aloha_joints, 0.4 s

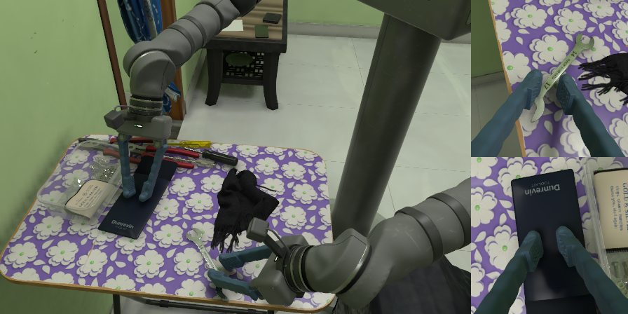R joints 62 4 -57 43 -144 68 -31, 759 -3 25, 37 33 -87, 66 -75 0, 18. L joints 50 37 -52 54 -90 65 -90, 705 244 24, 37 -69 -63, -89 -47 -1, 19. Camera 898 574 630, -40 -62 -67, -84 54 1
[0.878, 0.646, -0.915, 0.948, -1.571, 1.129, -1.578, 0.15, 1.077, 0.068, -0.999, 0.752, -2.505, 1.196, -0.533, 0.14]

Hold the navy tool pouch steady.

[0.631, 0.980, -0.874, 1.540, -1.861, 0.845, -0.801, 0.13, 1.115, 0.025, -1.160, 0.766, -2.545, 1.143, -0.169, 0.14]
